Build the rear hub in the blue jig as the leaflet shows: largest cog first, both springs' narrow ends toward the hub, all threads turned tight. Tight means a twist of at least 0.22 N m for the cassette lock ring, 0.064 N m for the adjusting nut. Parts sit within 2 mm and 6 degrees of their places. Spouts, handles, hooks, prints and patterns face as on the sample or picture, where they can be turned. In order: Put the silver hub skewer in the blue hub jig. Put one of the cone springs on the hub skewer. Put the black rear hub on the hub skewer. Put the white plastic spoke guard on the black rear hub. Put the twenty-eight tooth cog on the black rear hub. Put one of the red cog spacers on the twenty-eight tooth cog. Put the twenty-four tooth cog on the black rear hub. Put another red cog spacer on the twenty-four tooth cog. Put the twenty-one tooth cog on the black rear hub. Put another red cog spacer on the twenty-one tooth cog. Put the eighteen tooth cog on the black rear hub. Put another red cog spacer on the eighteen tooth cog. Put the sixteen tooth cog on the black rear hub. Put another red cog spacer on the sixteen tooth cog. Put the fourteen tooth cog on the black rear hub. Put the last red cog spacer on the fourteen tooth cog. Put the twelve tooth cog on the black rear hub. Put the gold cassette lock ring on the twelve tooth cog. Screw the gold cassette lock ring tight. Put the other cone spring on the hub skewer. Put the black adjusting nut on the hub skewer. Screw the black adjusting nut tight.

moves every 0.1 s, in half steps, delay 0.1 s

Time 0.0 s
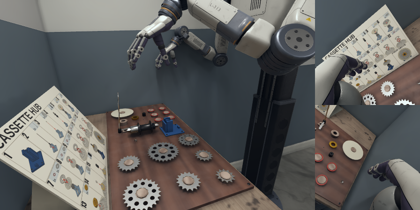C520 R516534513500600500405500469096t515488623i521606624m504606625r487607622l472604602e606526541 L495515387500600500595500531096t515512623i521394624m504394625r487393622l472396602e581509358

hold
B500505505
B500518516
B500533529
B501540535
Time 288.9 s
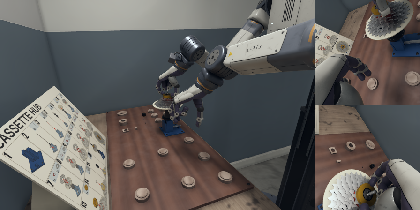C520 R510555422500600499423500564021t517522607i517571608m506545562r490543556l478542551e581532467 L524564378500600500584500446061t515492624i524415625m506415625r490460566l479461560e573496289

Rt500503499i501496499
Rt500499500i500499500
Rt500498500i500502500
R500500500500496500500t498495500i499504500
R500500500500474500500t499494500i499507499m500499503r500499502l500499501
R501500502500450500500t499496500m500499507r500497503l500498505
R500498503500424500500i500503500m500499509r500498506l500499504e505494581
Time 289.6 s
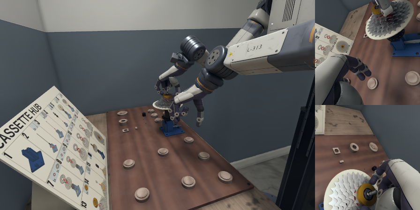C520 R510555421500600500416500555029t516517607i516576608m506544564r490542557l478541551e581532468 L524564378500600500584500446061t515492624i524415625m506415625r490460566l479461560e573496289

R500496503500406500500r500499504l501498504
R497496503500394500500i500499500m500500505r500500503l501499504
R497498500500392500500t501501500r500500502l501499504
R496498498498392501500r500500502
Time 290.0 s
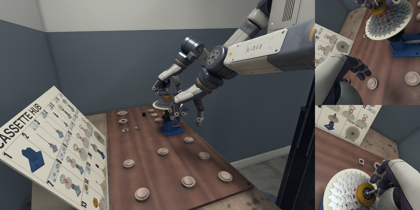C520 R510554422500600501400501493030t515516607i516578608m506543573r490540562l479539557e583530485 L524564378500600500584500446061t515492624i524415625m506415625r490460566l479461560e573496289

R497498500497394500500r500500502
R497498500497396500500r500500502
R497498500497396500500r500500502
R496498498499400498500
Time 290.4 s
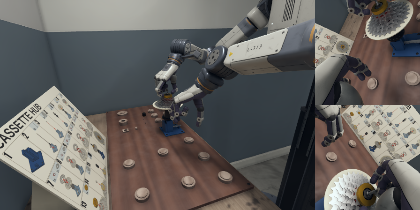C520 R510554422500600501431501428029t516517607i516577608m506543574r490540565l479539559e580522499 L524564378500600500584500446061t515492624i524415625m506415625r490460566l479461560e573496289

R496498498499400498500
R499500496499398498500
R500500497498394501500
R500500497498394501500
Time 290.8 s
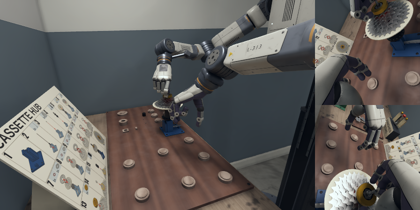C520 R510554421500600501494501400029t516517607i516577608m506543574r490540566l479539559e572514497 L524564378500600500584500446061t515492624i524415625m506415625r490460566l479461560e573496289

R500502497500396500500
R500502497500412500500
R500502497500430500500
R500502500500460500500
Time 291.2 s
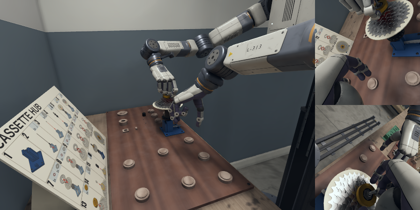C520 R510555421500600500557500418029t516517607i516577608m506543574r490540566l479539559e561506483 L524564378500600500584500446061t515492624i524415625m506415625r490460566l479461560e573496289

R500500500500484500500
R500500503
hold
hold
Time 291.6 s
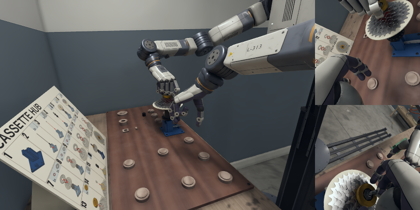C520 R510555421500600500566500425029t516517607i516577608m506543574r490540566l479539559e559503478 L524564378500600500584500446061t515492624i524415625m506415625r490460566l479461560e573496289

Rt500506499i500495500
hold
Ri500495500
R500500500500504500500t500498500i501495500
R500500500500524500500t500499500i500498499
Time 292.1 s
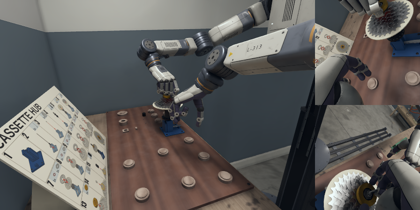C520 R510555421500600500566500425022t516521606i516573608m506543574r490540566l479539559e559503478 L524564378500600500584500446061t515492624i524415625m506415625r490460566l479461560e573496289

R500500500500550500500t500502499i500496498m500500498r500501498l500501498
R500500503500578500500t501506499i501496498m500500497r500500497l501500497
R501500504500596500500m500500497l501500497e549540581
R501500504500604500500t501507499i500495499m500500497r500500497l501501497
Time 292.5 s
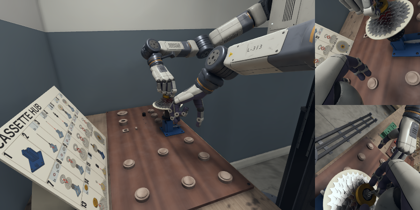C520 R509555421500600501540501409021t516521606i517570606m506544572r490540564l479539558e563508486 L524564378500600500584500446061t515492624i524415625m506415625r490460566l479461560e573496289

R500500503498606501500m500500497r500500497l501500498
R500502503498602501500m500500497l500500498
R501502502498600501500i501494499m500500497r500500497l500500498
R501502502499600498500m500500497l500500498
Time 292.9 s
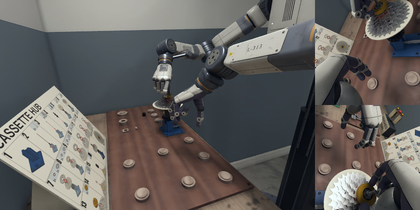C520 R509555421500600501470501404019t516523606i517571607m506544568r490540561l479539555e574515499 L524564378500600500584500446061t515492624i524415625m506415625r490460566l479461560e573496289

R501502502499602498500m500500497r500501497l500501498
R501502502500604500500
R501504502500606500500m500501498l500501499
R501504502500606500500m500501498r499501499l500501499
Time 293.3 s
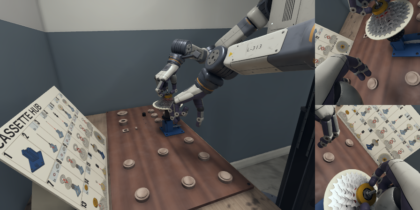C520 R510555422500600500416500446019t516523606i517571607m506544565r490541557l479540552e580522499 L524564378500600500584500446061t515492624i524415625m506415625r490460566l479461560e573496289

R503504500502608499500
R503504500502608499500
R502504499502604499500r500502499l500501499
R502504499502592499500
